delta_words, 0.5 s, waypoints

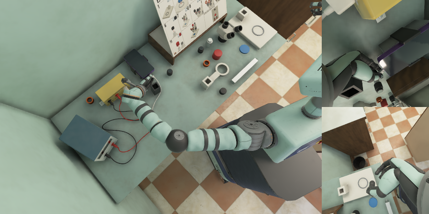R 685 678 653, -61 60 52, 71 70 1, 12, tips 14 22 91, 14 56 91, 5 37 62. L -41 895 411, 54 5 84, 2 -100 5, 4, tips 12 -29 105, 18 -46 106, 4 -46 105. Base. Camera 940, 1 96 26, 100 -1 0

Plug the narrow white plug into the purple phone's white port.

R right 0 tipaway 0 open 1t500500500i500500501m500500500 L right 2 up 1 near 2 tipaway 0 close 4t499497500i499503499m500499500 B500500500
